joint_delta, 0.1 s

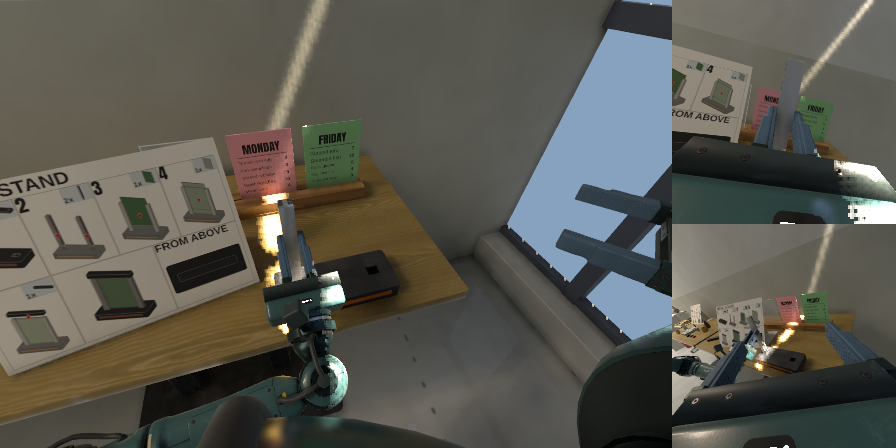R joints -28 22 72 137 -62 74 -37, 281 -364 295, 83 55 -7, 55 -83 -5, 110. L joints 33 7 -83 98 -76 -84 -92, 457 -46 171, 94 1 34, 1 -100 0, 22. Torso joints 330. Base. Head -16 42. Camera 110 -23 515, 72 -20 -67, -27 -96 0

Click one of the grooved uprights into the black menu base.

L500500500500500500500528 B500500500 E500500
